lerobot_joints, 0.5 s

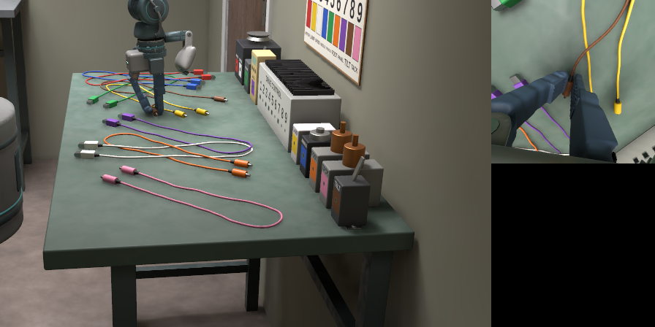R joints -7 31 119 -3 25 103, 510 51 12, 7 -1 -100, 99 -8 7, 10. Torso joints 137. Base. Camera -16 -1526 520, 41 84 -36, 90 -43 4
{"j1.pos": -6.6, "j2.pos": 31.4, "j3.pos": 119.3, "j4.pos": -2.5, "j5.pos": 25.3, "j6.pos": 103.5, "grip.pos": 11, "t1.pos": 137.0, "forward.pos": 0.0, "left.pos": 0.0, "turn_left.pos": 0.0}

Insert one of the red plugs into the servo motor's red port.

{"j1.pos": -6.6, "j2.pos": 31.0, "j3.pos": 119.3, "j4.pos": -2.5, "j5.pos": 25.8, "j6.pos": 103.4, "grip.pos": 27, "t1.pos": 137.0, "forward.pos": 0.0, "left.pos": 0.0, "turn_left.pos": 0.0}
